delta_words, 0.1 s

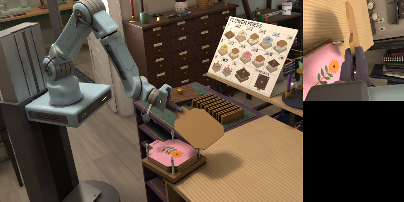R 41 601 1172, 80 38 -47, 19 -89 -41, 4. Base. Camera 788, -4 42 90, 100 10 0

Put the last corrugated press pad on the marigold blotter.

R left 42 down 25 near 3 tipnear 8 tipright 4 close 4
